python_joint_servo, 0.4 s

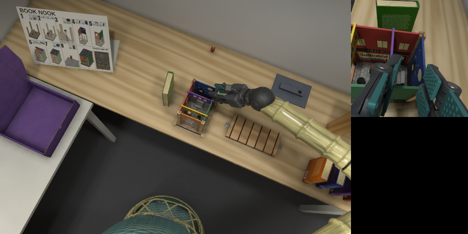R joints 88 53 78 114 92 36 -13, 721 -74 242, 24 64 -73, 94 -35 0, 32. Torso joints 768. Base. Camera 251 -23 1332, 28 8 -96, 27 -96 0
arm.servo_j([1.533, 0.927, 1.364, 1.987, 1.609, 0.626, -0.225])
arm.gripper.move(0.032)
torso.move(0.768)
base.move(0.000, 0.000, 0.000)

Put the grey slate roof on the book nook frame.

arm.servo_j([1.488, 0.969, 1.373, 2.025, 1.095, 0.661, 0.469])
arm.gripper.move(0.040)
torso.move(0.769)
